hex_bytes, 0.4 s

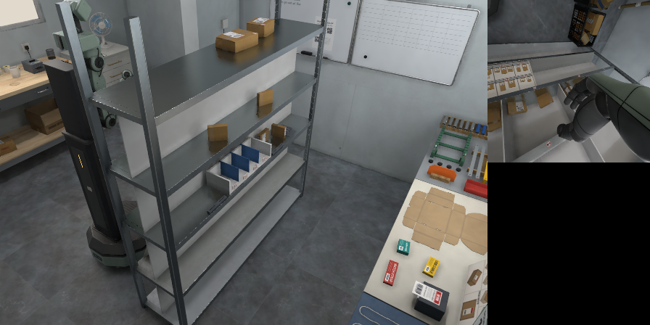R -607 1080 2196, 59 20 -78, 50 67 55, 47, tips 19 23 149, 31 89 150, 8 90 150, -13 49 79. Base. Camera 1440, 0 58 81, 100 -1 0

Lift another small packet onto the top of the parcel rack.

835B4084F3956173B3976800800800800800800800800800800800800800800800
